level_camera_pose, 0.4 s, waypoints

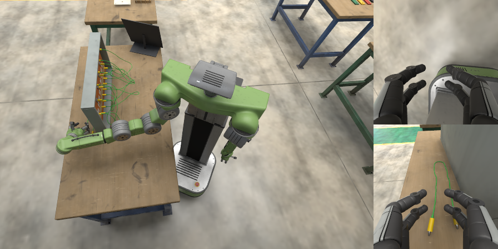R -591 1205 639, -5 58 81, 100 -1 7, 34, tips 18 -25 146, 18 25 147, -18 25 147, -18 -25 147. L 491 1701 644, 21 96 21, -35 27 -90, 40, tips 18 28 147, 18 -28 147, -18 -28 147, -18 28 147. Base. Camera 2112, 7 87 49, 100 -8 0
R352801410495558581600499507034t500500500i500500500m500500500r500500500 L623925411521596521465527410040t500500500i500500500m500500500r500500500 B500500500

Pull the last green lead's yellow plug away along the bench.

R351805408498558581600500502023t500506500i500495500m500494500r500506500
